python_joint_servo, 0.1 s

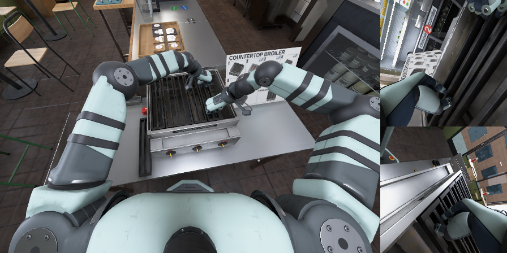R joints 98 45 89 108 59 -15 -126, 469 -105 908, 25 -5 -97, -16 98 -9, 0, tips 13 31 103, 14 47 104, 6 37 59, -8 34 53. L joints 110 -4 41 54 9 -32 -81, 637 -73 908, 25 4 -97, -17 99 0, 0, tips 13 -31 103, 13 -49 105, 6 -37 55, -8 -35 49. Torso joints 672. Base. Head 0 60. Camera 120 -4 1388, 49 0 -87, 0 -100 0
right.servo_j([1.718, 0.788, 1.551, 1.877, 1.029, -0.268, -2.193])
right.gripper.move(0.000)
right.move_thumb(0.013, 0.031, 0.103)
right.move_index(0.014, 0.047, 0.104)
right.move_middle(0.006, 0.037, 0.059)
right.move_ring(-0.008, 0.034, 0.053)
left.servo_j([1.912, -0.076, 0.721, 0.936, 0.149, -0.560, -1.417])
left.gripper.move(0.000)
left.move_thumb(0.013, -0.031, 0.103)
left.move_index(0.013, -0.049, 0.105)
left.move_middle(0.006, -0.037, 0.055)
left.move_ring(-0.008, -0.035, 0.049)
torso.move(0.672)
base.move(0.000, 0.000, 0.000)
head.move(0.002, 1.051)

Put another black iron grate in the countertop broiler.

right.servo_j([1.721, 0.778, 1.590, 1.877, 1.072, -0.273, -2.178])
right.move_thumb(0.012, 0.027, 0.104)
right.move_index(0.013, 0.052, 0.105)
right.move_middle(0.006, 0.037, 0.062)
right.move_ring(-0.008, 0.034, 0.056)
left.servo_j([1.936, -0.068, 0.725, 0.950, 0.154, -0.569, -1.409])
left.move_thumb(0.014, -0.041, 0.100)
left.move_index(0.015, -0.036, 0.100)
left.move_middle(0.006, -0.037, 0.059)
left.move_ring(-0.008, -0.035, 0.052)
